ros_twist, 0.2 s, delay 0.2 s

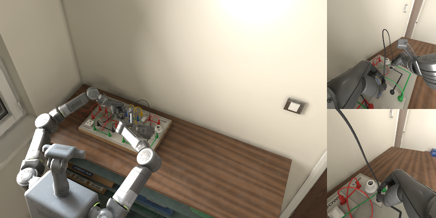R 683 -107 927, 59 5 -81, 21 -97 9, 2, tips 13 34 125, 16 56 126, 7 46 63, -11 43 56, -22 42 51. L 637 63 999, -32 -52 -79, -84 55 -2, 0, tips 16 -37 124, 16 -59 125, 7 -45 63, -10 -43 56, -22 -42 51. Base. Camera -317 -672 2364, 61 29 -74, 45 -89 2

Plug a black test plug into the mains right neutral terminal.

right_twist: {linear: {x: 0.000, y: 0.000, z: -0.015}, angular: {x: 0.00, y: 0.00, z: 0.00}}
right_gripper: {position: 0.000}
right_thumb: {thumb_x: 0.000, thumb_y: 0.000, thumb_z: 0.000}
right_index: {index_x: 0.000, index_y: 0.000, index_z: 0.000}
right_middle: {middle_x: 0.000, middle_y: 0.000, middle_z: 0.000}
right_ring: {ring_x: 0.000, ring_y: 0.000, ring_z: 0.000}
right_little: {little_x: 0.000, little_y: 0.000, little_z: 0.000}
left_twist: {linear: {x: 0.001, y: 0.003, z: -0.001}, angular: {x: 0.00, y: 0.00, z: 0.00}}
left_gripper: {position: 0.000}
left_thumb: {thumb_x: 0.000, thumb_y: 0.000, thumb_z: 0.000}
left_index: {index_x: 0.000, index_y: 0.000, index_z: 0.000}
left_middle: {middle_x: 0.000, middle_y: 0.000, middle_z: 0.000}
left_ring: {ring_x: 0.000, ring_y: 0.000, ring_z: 0.000}
left_little: {little_x: 0.000, little_y: 0.000, little_z: 0.000}
cmd_vel: {linear: {x: 0.000, y: 0.000}, angular: {z: 0.00}}
